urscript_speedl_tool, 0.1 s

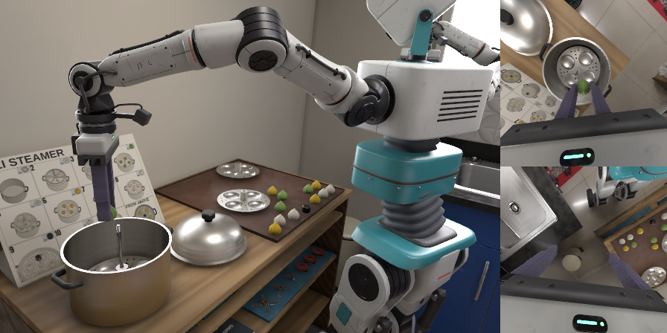R 610 162 1335, 0 100 0, -98 0 -20, 128. L -273 336 648, 1 100 1, 16 1 -99, 31. Base. Camera 558, 2 33 94, 100 -5 0

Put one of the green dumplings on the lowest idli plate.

speedl(in_tool([0.000, 0.000, 0.000, 0.00, 0.00, 0.00]), a=5) # right
rq_move(0) # right
speedl(in_tool([-0.047, 0.040, 0.074, 0.00, 0.00, 0.00]), a=5) # left
rq_move(196) # left
set_base([0.000, 0.000, 0.00])
